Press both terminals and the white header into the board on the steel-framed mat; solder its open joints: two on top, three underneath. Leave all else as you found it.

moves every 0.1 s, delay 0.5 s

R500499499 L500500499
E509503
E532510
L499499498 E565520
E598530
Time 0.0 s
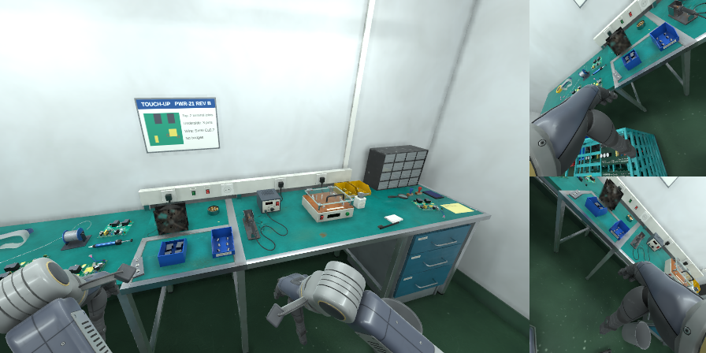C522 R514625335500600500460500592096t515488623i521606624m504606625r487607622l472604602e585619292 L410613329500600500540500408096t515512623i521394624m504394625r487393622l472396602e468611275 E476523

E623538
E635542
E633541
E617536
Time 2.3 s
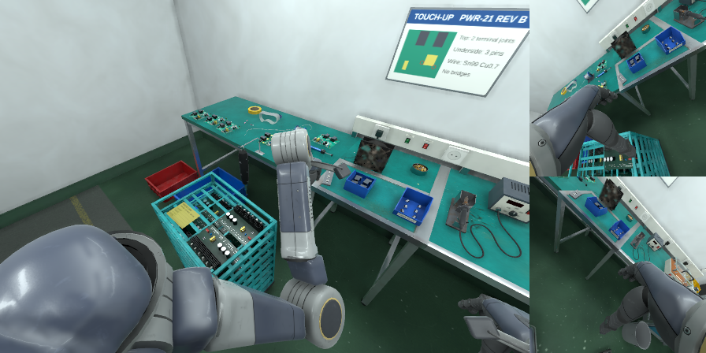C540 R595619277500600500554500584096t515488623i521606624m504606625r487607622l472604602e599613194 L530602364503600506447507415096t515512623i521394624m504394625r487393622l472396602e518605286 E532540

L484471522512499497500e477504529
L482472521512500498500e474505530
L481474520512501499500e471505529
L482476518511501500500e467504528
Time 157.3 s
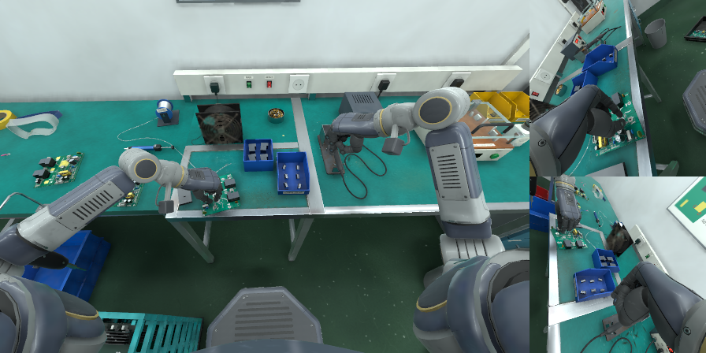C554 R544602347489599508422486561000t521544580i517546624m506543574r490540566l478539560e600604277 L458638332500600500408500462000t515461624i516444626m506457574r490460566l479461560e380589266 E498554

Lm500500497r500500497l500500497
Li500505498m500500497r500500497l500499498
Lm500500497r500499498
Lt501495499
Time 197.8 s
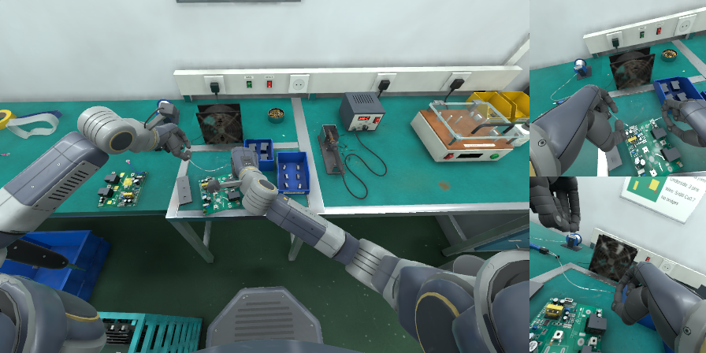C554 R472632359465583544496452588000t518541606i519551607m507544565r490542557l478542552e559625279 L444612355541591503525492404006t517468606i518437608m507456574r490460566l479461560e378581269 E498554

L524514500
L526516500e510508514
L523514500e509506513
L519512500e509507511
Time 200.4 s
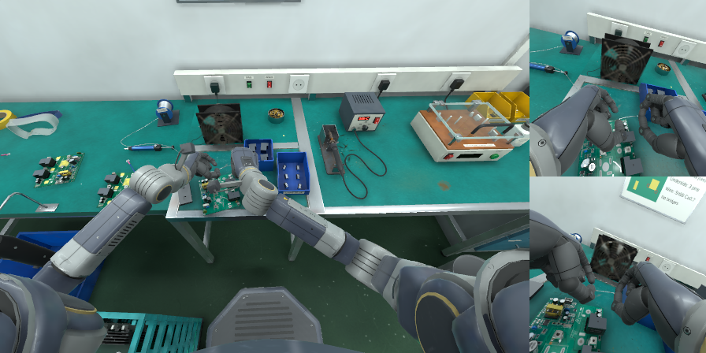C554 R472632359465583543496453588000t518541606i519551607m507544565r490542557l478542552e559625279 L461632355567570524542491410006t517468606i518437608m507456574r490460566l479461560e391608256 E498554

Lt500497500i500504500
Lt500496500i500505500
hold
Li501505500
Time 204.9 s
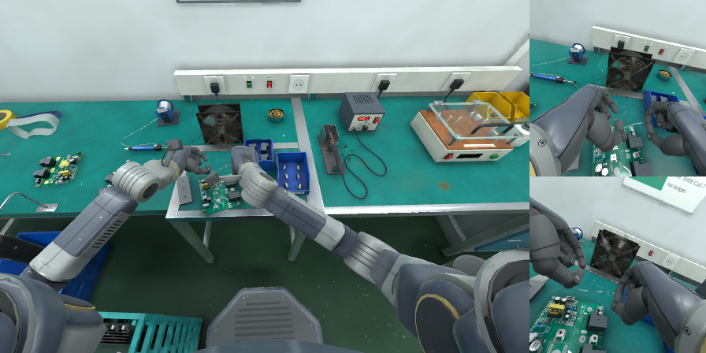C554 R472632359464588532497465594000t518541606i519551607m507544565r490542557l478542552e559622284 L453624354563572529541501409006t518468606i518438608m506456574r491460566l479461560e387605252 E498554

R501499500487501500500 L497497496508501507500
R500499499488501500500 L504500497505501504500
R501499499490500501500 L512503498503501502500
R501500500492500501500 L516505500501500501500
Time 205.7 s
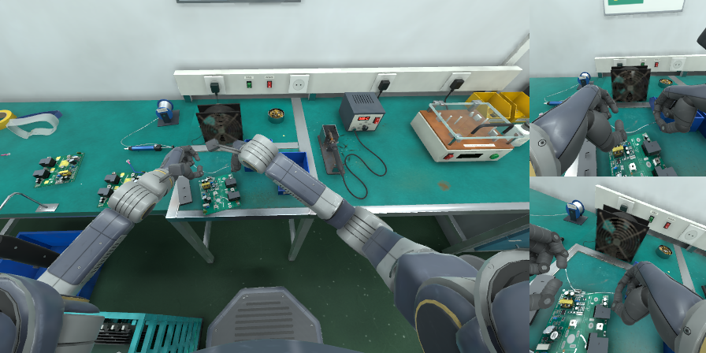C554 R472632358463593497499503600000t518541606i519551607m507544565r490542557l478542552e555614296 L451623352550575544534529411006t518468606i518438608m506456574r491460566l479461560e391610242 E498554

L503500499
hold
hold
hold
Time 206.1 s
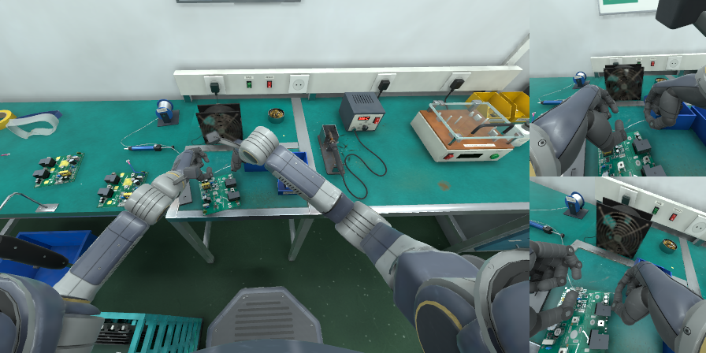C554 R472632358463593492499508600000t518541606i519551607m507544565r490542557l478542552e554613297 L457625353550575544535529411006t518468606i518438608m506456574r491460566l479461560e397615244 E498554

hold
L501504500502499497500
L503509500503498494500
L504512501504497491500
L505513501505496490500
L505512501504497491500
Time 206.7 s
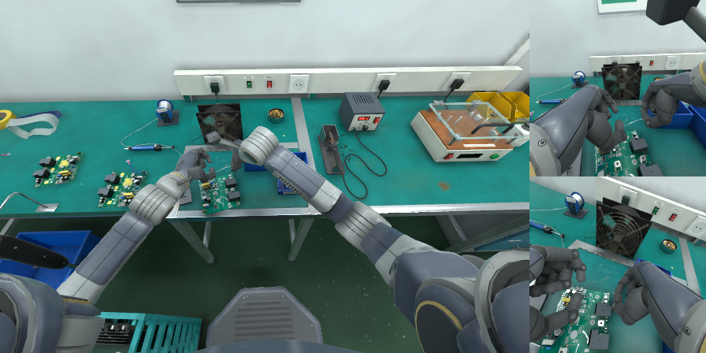C554 R472632358463593492499508600000t518541606i519551607m507544565r490542557l478542552e554613297 L458625353550575544535529411006t518468606i518438608m506456574r491460566l479461560e397615244 E498554

L505509502503498494500
L506507503502499497500
L507507504
L507506504
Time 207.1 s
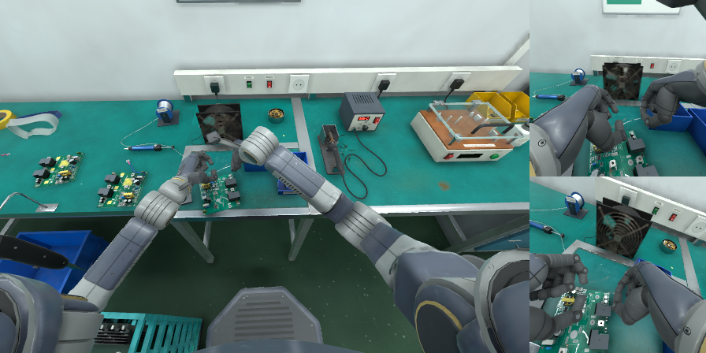C554 R472632358463593492499508600000t518541606i519551607m507544565r490542557l478542552e554613297 L459629354556567549541529414006t518468606i518438608m506456574r491460566l479461560e405621237 E498554

L506505504
L504503502
hold
hold
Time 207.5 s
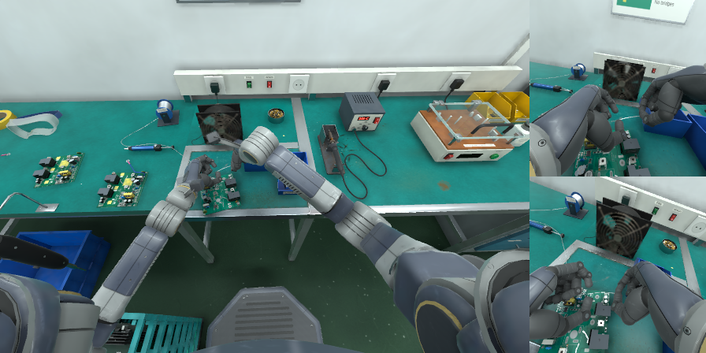C554 R472632358463593492499508600000t518541606i519551607m507544565r490542557l478542552e554613297 L461633355559561553545529416006t518468606i518438608m506456574r491460566l479461560e411624235 E498554

hold
hold
hold
L500499499
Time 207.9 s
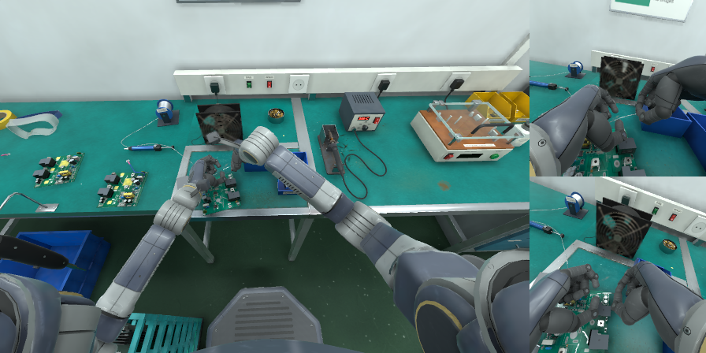C554 R472632358463593492499508600000t518541606i519551607m507544565r490542557l478542552e554613297 L463635357559561553545529416006t518468606i518438608m506456574r491460566l479461560e413625236 E498554

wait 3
Lt500499500
Lt500497499i500503499m500500499r500500498l500500499
Lt500497500i500503500m500500501r499500500l500501500
Lt500499500i500501500m500500501l501500500
Lt500497499i500502499m500500498r500499498l500499498
Lt500501500i500501500m499500500r500499500l500499500
Lt500499499i500503499m500500499r500500499l500500499
Lt500499501i500501501m500500502r500500502l500501501
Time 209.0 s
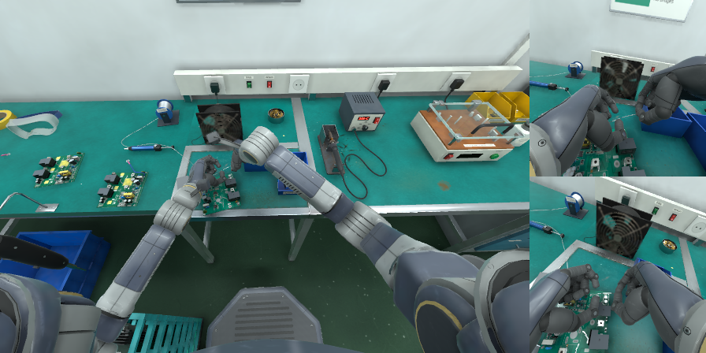C554 R472632358463593492499508600000t518541606i519551607m507544565r490542557l478542552e554613297 L463635357559561553545529416002t518466606i518440607m507457574r490460565l479461559e413625236 E498554

Lt500499500i500501500m500500501r500500501
Lt500499501i500500501r500500501
Lt500499500i500502500
Li500500501
L500500500501500500500
L501501500502502502500i500499500
L502502500504504503500
L502502500505504504500
L502502500504504504500
L502501500503504503500
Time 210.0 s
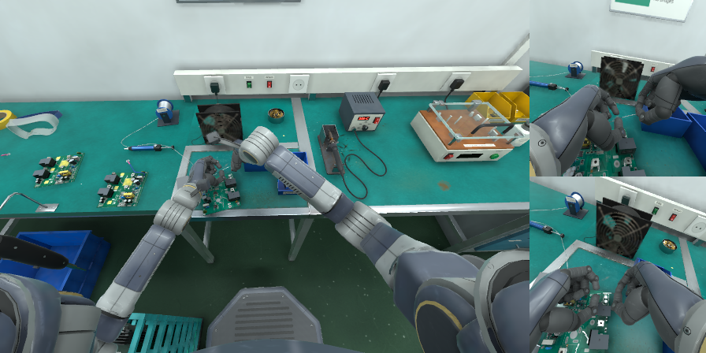C554 R472632358463593492499508600000t518541606i519551607m507544565r490542557l478542552e554613297 L463635357559560553545530416000t518464606i518442608m506457574r490460566l478461559e413625236 E498554

L501501500502502502500
hold
L501499499
hold
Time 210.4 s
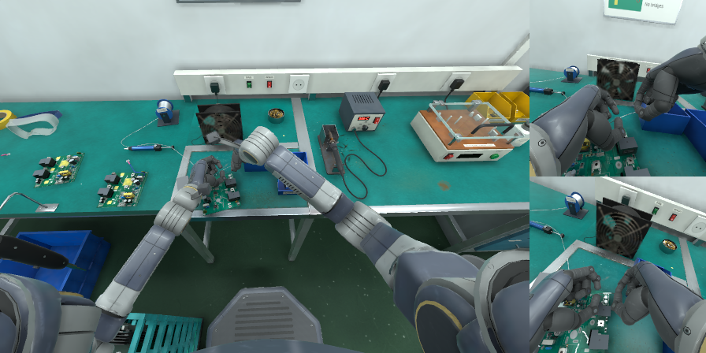C554 R472632358463593492499508600000t518541606i519551607m507544565r490542557l478542552e554613297 L464636357559561553539537415000t518463606i518442608m506457574r490460566l478461559e411624237 E498554

hold
hold
R501499499499500503500 L501496499499499499500
R501498499498499507500e506502497 L501493498498498497500
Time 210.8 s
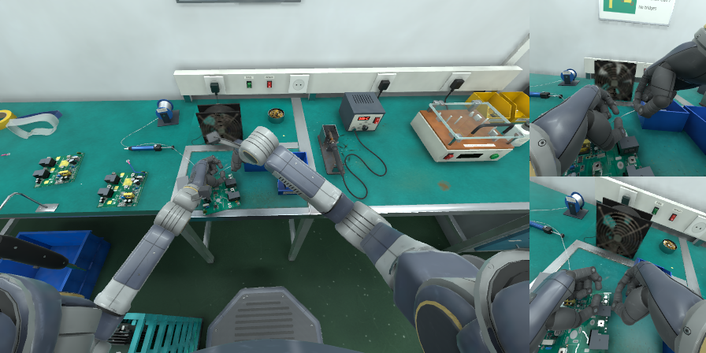C554 R472632358463593492499508600000t518541606i519551607m507544565r490542557l478542552e554613297 L464637358559561553536539415000t518463606i518442608m506457574r490460566l478461559e410623237 E498554

R501497500496498511500 L500492498497497497500
R501497500495498513500 L500491498497496497500
R502497500495498515500 L501491498497497497500
R502497499496497515500 L501493498497497498500
R501497499496498513500
R501498500496498511500 L500498499
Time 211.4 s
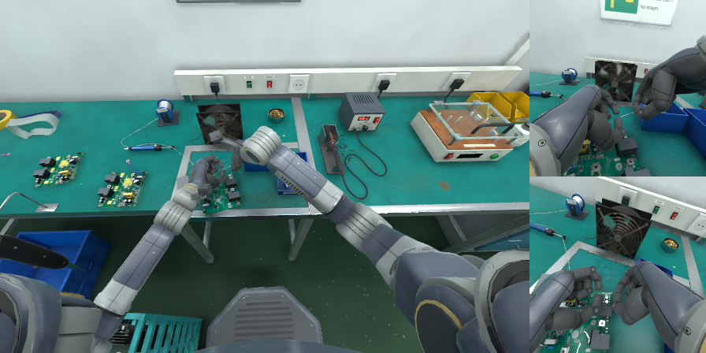C554 R472632358457590490497510599000t518541606i519551607m507544565r490542557l478542552e557614296 L464635357560560553539536415000t518463606i518442608m506457574r490460566l478461559e411624237 E498554

R501498500497499508500
R501499499498499505500
hold
R500499499500500501500
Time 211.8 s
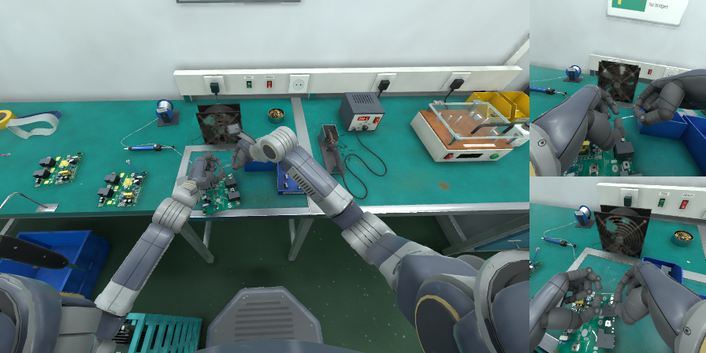C554 R472630358439577482491516598000t518541606i519551607m507544565r490542557l478542552e559618291 L464632357559560553544531416000t518463606i518442608m506457574r490460566l478461559e413625237 E498554

R500499499
hold
hold
hold
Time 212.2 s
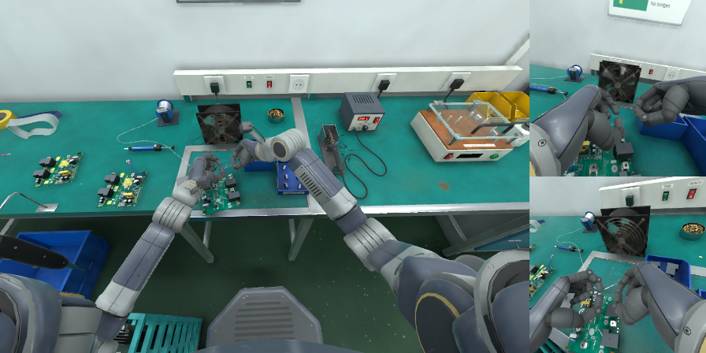C554 R472630358432570478487519597000t517541606i519552607m507544565r490542557l478542552e560619289 L464632357559561553545531416000t518463606i518442608m506457574r490460566l478461559e413625237 E498554

Rt500502499i500498499r500500501 L490499499t500504501i500497500
Rt500498500i499503500m500500502r500499504l501498502 L478498499
R499499502502498497500t500493500i499508500m500499507l500499503 L465497498e465479497
R498499505504496494500t500492501i499509501m500499505r500499507l501498506 L457497497499499500500t500501500e461474495
R497500508506493491500t500494500l500499505 L457497497497495504500e476482494
R497500511508491489500m500500502 L464497498496490508500e495496495
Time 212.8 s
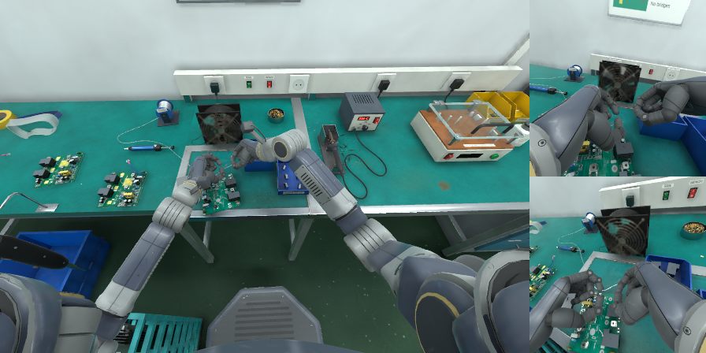C554 R472629358431569478487519597000t517541606i519552607m507544565r490542557l478542552e559619289 L464632357559561553544531416000t518464606i518442608m506457574r490460566l478461559e411624237 E498554

R497500512509490488500i500501500m499500504 L474498499495488510500
R497500512509490487500i500500499r500500501 L481499500494487510500
R496500512509491487500m500500502 L484498500494486510500
R496500512509491487500i500499500 L484499499494487510500
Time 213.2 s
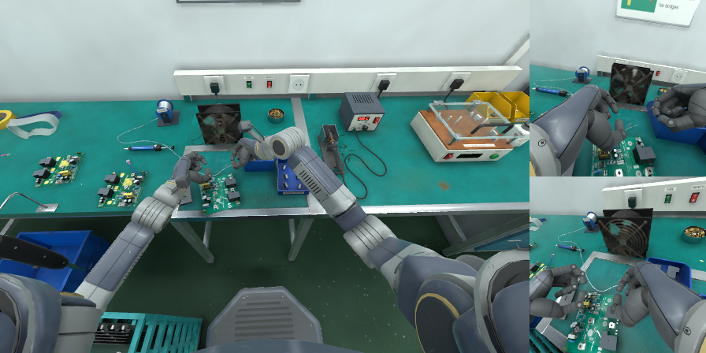C554 R471630360437574478484516597002t517534606i518560608m507543570r490540563l479539557e559616293 L447631357558562553546530416004t518467607i519439608m506457574r490460566l478461559e398615235 E498554

R496500512509490487500 L486499499495488509500
R496500512510490487500 L488499499496490508500
R496502511510491488500e492483513 L492499499497493506500
R497504509509491488500 L494499499498495504500
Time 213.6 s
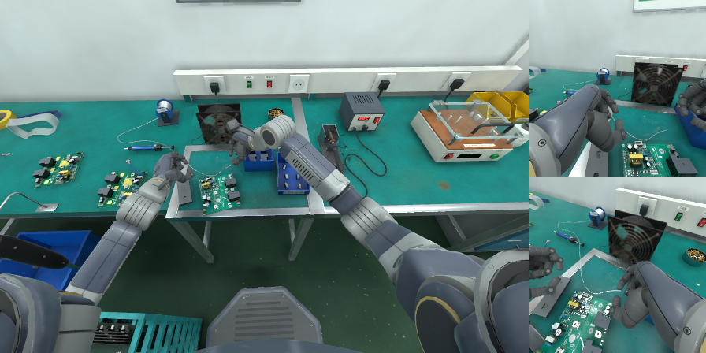C554 R470630365456587480471508596005t517533606i518562608m506543574r490540566l478539559e556608302 L435631357538573557556531423004t518467607i518439608m506457574r490460566l478461559e404619236 E498554

R498508505508492488500 L497500499499497502500
R497512500507493489500
R498512498506494491500
R499510498505496493500
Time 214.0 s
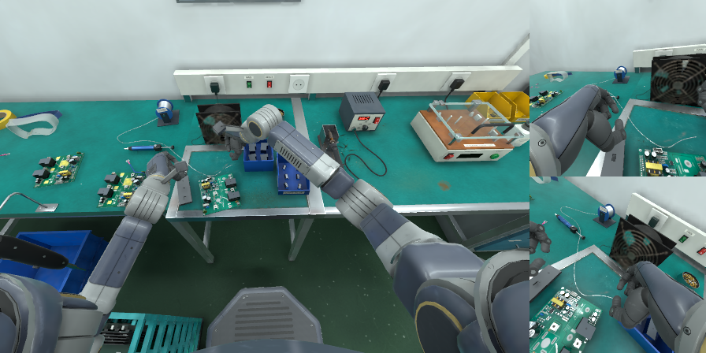C554 R469631371476596488458502591004t517533606i518561608m506543574r490540566l478539559e553601308 L428631357519581556564533431004t518467607i518439608m506457574r490460566l478461559e409623239 E498554

R499509498503498496500
R500509498
hold
R501501499500500500500
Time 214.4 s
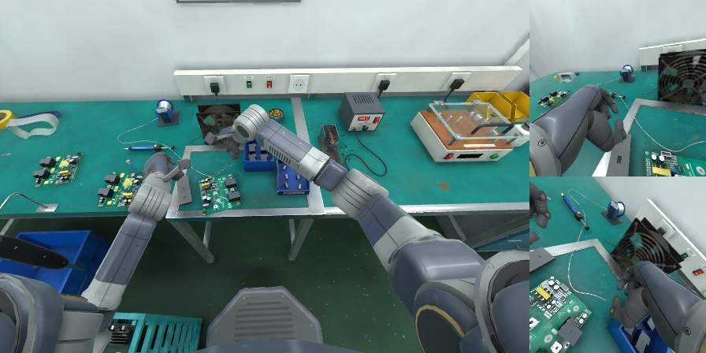C554 R468636374495600497448500585004t517533606i518561608m506543574r490540566l478539559e550598310 L427631357515582555566534433004t518467607i518439608m506457574r490460566l478461559e410624240 E498554

R500500499 L501499499
hold
hold
R501499499
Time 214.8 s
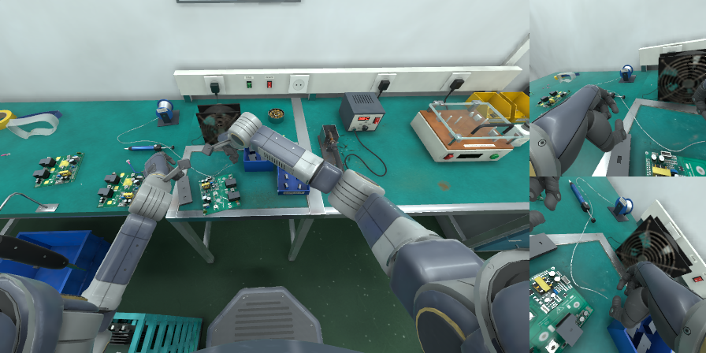C554 R468640373500600500446500584004t517533606i518561608m506543574r490540566l478539559e549599310 L427631357515582555566534433004t518467607i518439608m506457574r490460566l478461559e410624240 E498554

hold
hold
R500506498
R498514497
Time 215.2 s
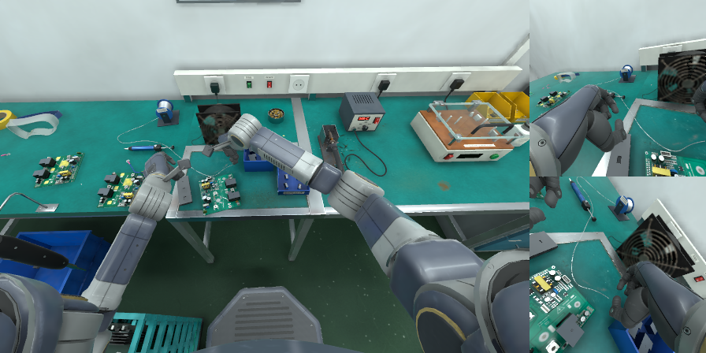C554 R468640373500600500446500584004t517533606i518561608m506543574r490540566l478539559e548599310 L427631357515582555566534433004t518467607i518439608m506457574r490460566l478461559e410624240 E498554

R497517496
R498514497
R500511498
R501508498
R501507499
R501507499
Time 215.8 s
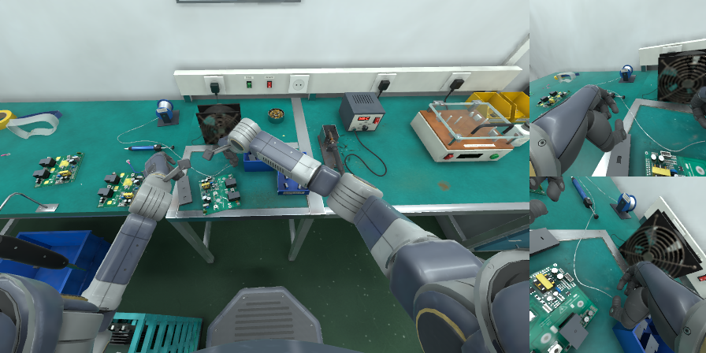C554 R467645373500600500445500584004t517533606i518561608m506543574r490540566l478539559e548600309 L427631357515582555566534433004t518467607i518439608m506457574r490460566l478461559e410624240 E498554

R500507499
R500506499
hold
hold
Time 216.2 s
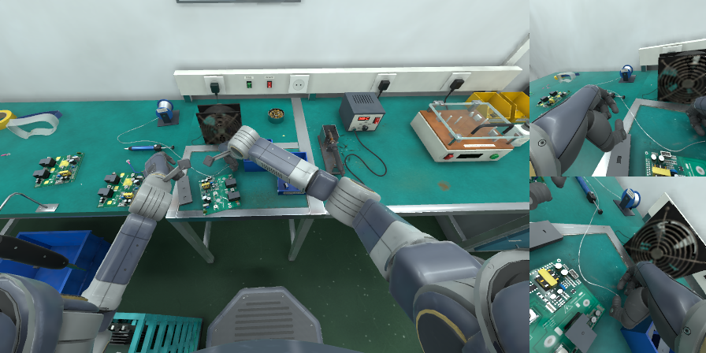C554 R467650372500600500446500584004t517533606i518561608m506543574r490540566l478539559e547602307 L427631357515582555566534433004t518467607i518439608m506457574r490460566l478461559e410624240 E498554

Rt500504501i500497501
Ri500496501
R501504498t500504500
Rt500503500i500495500
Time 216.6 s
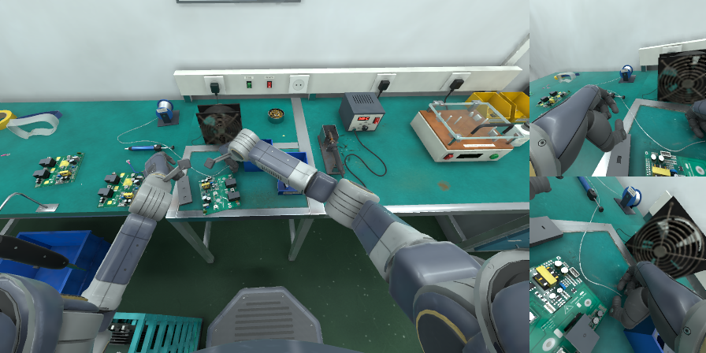C554 R466652373500600501446499584004t517533606i518560607m506543574r490540566l478539559e547603307 L427631357515582555566534433004t518467607i518439608m506457574r490460566l478461559e410624240 E498554

hold
Rt500502500i500495500
Rt500502500
Rt500503500i500495500
Rt500504500
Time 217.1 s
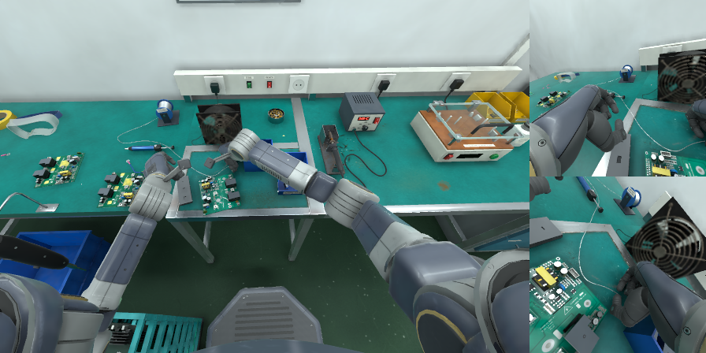C554 R466651373499600501446499584000t517537606i518558608m506543574r490540566l478539559e547603307 L427631357515582555566534433004t518467607i518439608m506457574r490460566l478461559e410624240 E498554

Rt500500499i500499500
Rt501502498i501497498m500500499r500500499
Rt501503498i501496498m500500497r500500497l501500497
hold
Rm500500497r500500497
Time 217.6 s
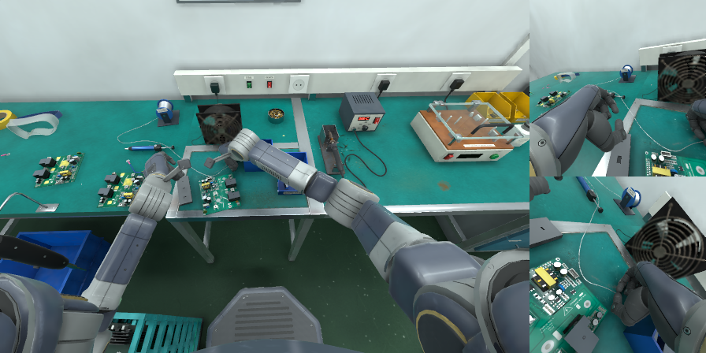C554 R466651373499600501446499584000t517540607i519554608m507543574r490540566l478539559e547603307 L427631357515582555566534433004t518467607i518439608m506457574r490460566l478461559e410624240 E498554

Rm500500497r500500497l501501498
Rm500500497l501501498
Rm500500497r500500497l500501498
Rm500500497r500501497l500500498
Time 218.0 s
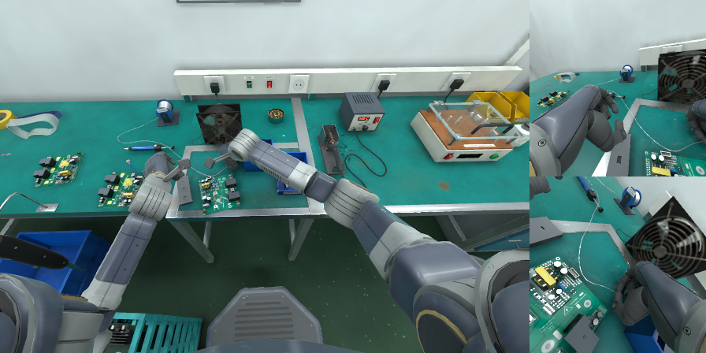C554 R466652373499600501446499584000t518542605i519553607m507543571r490540564l479539557e547603307 L427631357515582555566534433004t518467607i518439608m506457574r490460566l478461559e410624240 E498554

Rl500501498
Rm500501498r500501498
Rr500501499l500501499
Rm500501499r500501499
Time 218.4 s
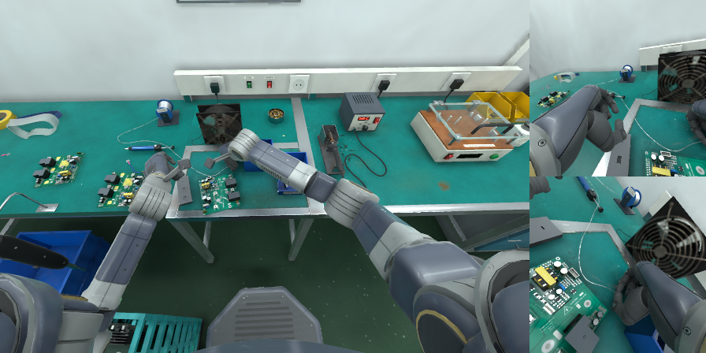C554 R466652373499600501446499584000t518542605i519553607m507543568r490540561l479540555e547603307 L427631357515582555566534433004t518467607i518439608m506457574r490460566l478461559e410624240 E498554

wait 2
R502499497
R502496497
R501492498i500497499
R500490499e501494505
R500489500499500501500
R499489501497501502500
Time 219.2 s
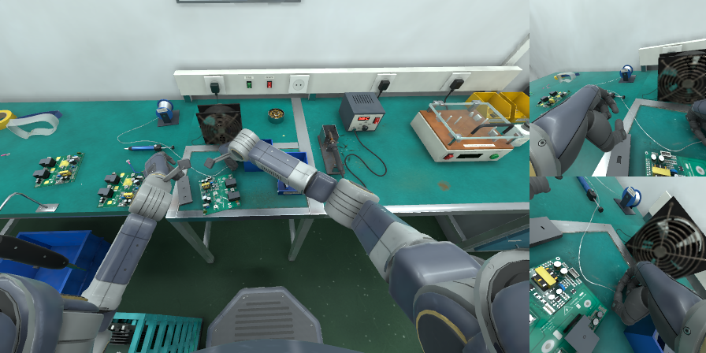C554 R466652373500600501446499584000t518542605i519553607m507545565r490542558l478541552e547603307 L427631357515582555566534433004t518467607i518439608m506457574r490460566l478461559e410624240 E498554

R497490502495501503500t500501500i500499500m500500501l500500501
R495490502493502505500m500500502r500500501l501499501 L502499500
R494489502491502506500t500501499i500498499r500500502l501499502 L510501503
R494490503491502506500m500499502 L520503506
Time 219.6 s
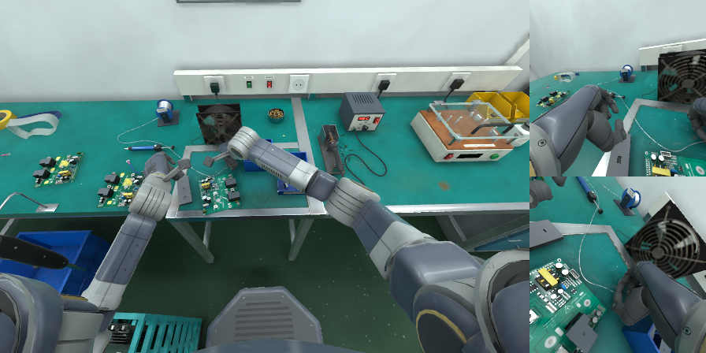C554 R466649372500600500445500584000t518542606i519553607m507545565r490542558l478541552e548601308 L427631357515582555566534433004t518467607i518439608m506457574r490460566l478461559e410624240 E498554

R494490503491502506500 L528504510500500501500e513506518
R494491502491502506500r500499501 L533504511e512505522
R495492502493502505500m500500501 L534504511e511504523
R497494501495502503500 L531503511e508502523
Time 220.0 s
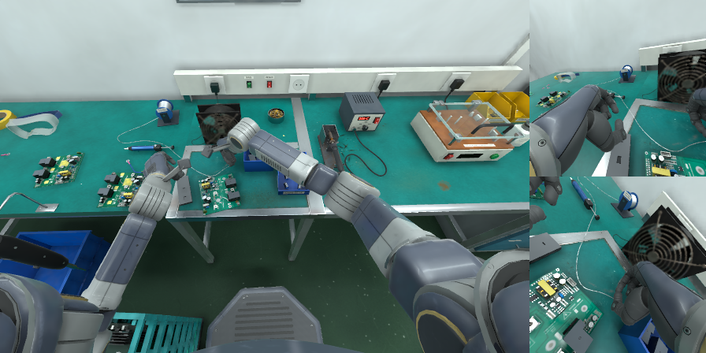C554 R464644373494599491447504585000t518541606i519553608m507544566r490542558l479541553e545598310 L428631357515582555566534433004t518467607i518439608m506457574r490460566l478461559e411624241 E498554

R499496500 L525502508e504499520
L517502505e501498515
R501499499500500501500 L509501503
hold
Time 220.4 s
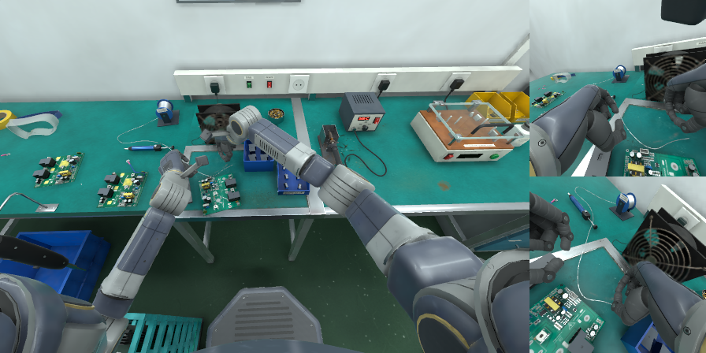C554 R461640374485596478449511585000t517541606i519553607m507543567r490541560l479540554e541595312 L440633361514582555565534432004t518467607i518439608m506457574r490460566l478461559e417626250 E498554

R501500499500500500500 L501499499
hold
R500499499
hold
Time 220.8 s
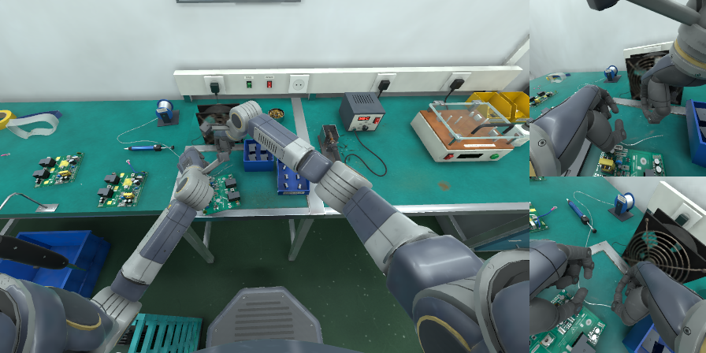C554 R460639374483595475450513586000t517541606i519553607m507543568r490541560l479540554e541594312 L449634365514582555566534433004t518467607i518439608m506457574r490460566l478461559e418626255 E498554

L499499498
Rt500499500i500501500m500500502r500500501l500500502 L492498495
R502500499t500495500i499505500m499501503r500499504 L483496492
R504502498503499498500t500493501i499508501m499501504r500499505 L472494488e497501478
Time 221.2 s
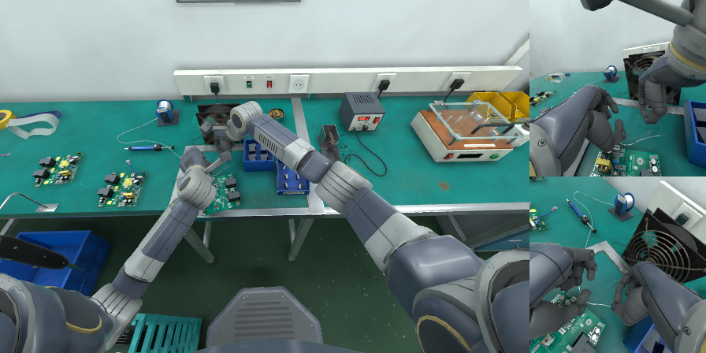C554 R460639374482595475450513586000t517541606i519553607m507543568r490541560l479540554e541594312 L450634365514582555566534433004t518467607i518439608m506457574r490460566l478461559e418626256 E498554

R506504497507498496500m500501503l500500502 L466494485e493499474
R508506497509498494500t500496500m500500502 L466494485e490497477
R510507496510498493500i500501500m500500502l500500502 L470495487e487495481
R511507496511498493500 L478496490
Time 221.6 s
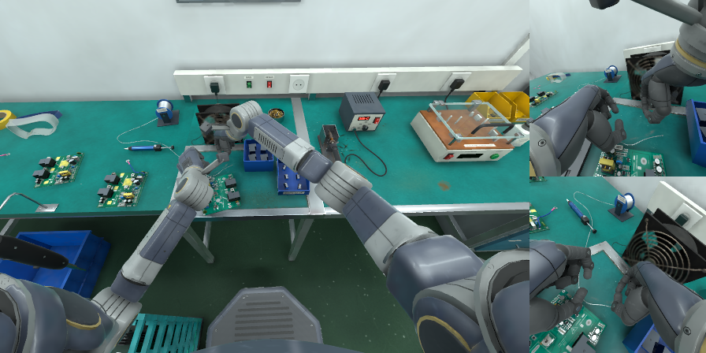C554 R460639374482595475450513586000t517540606i519554607m507543569r490541561l479540555e540594312 L447634364514582555566534433004t518467607i518439608m506457574r490460566l478461559e418626254 E498554

R510507496510497494500m500499501r500500501l500499501 L485497493
R508508497508498495500m500499501 L493498496
R506508498506499496500 L498499498
R504509499504499498500l501500501
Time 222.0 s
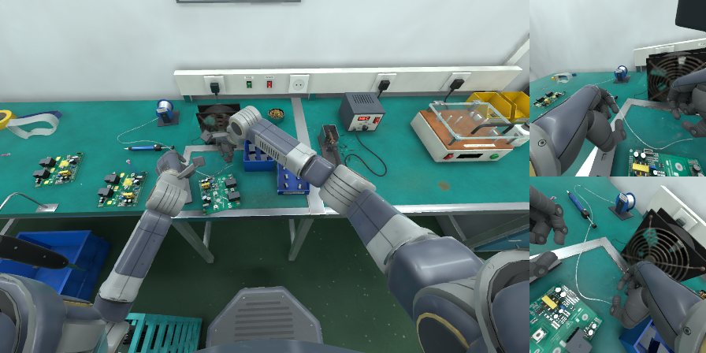C554 R464642374491599486448507585004t517533606i518561608m506544573r490540565l479540558e544597311 L432631358514582556566534433004t518467607i518439608m506457574r490460566l478461559e414626242 E498554

R502510499
R501510499
R500509499
R500507499
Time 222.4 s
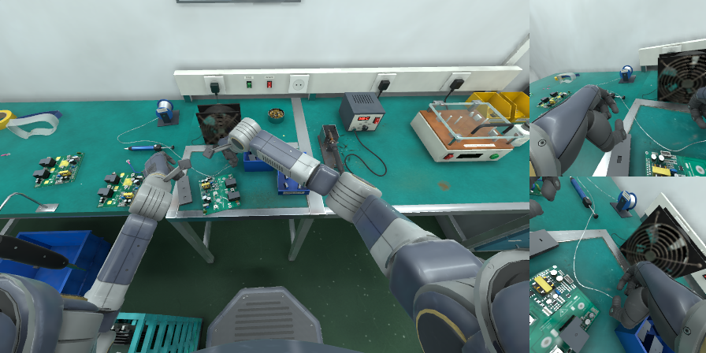C554 R467646373500600499446501584004t517533606i518561608m506543574r490540566l478539559e548600309 L427631357514582555565534432004t518467607i518439608m506457574r490460566l478461559e412624240 E498554

R501507499
hold
hold
Rt500504501i500497501
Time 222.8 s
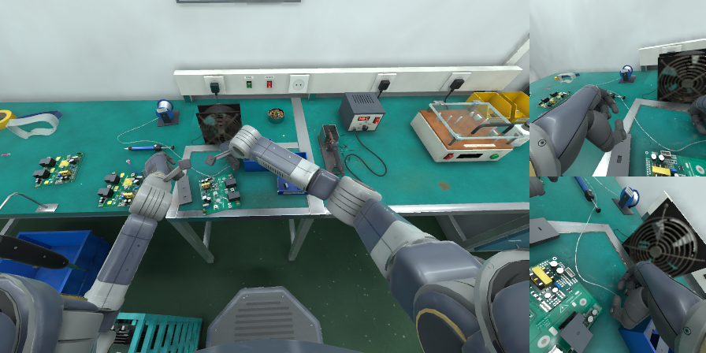C554 R467650373500600500446500584004t517533606i518561608m506543574r490540566l479539560e548602308 L427631356514582555565534433004t518467607i518439608m506457574r490460566l478461559e412624240 E498554

Ri500496501
Rt500504500
Ri500495500
R502504498t500502500i500495500
Ri501495500
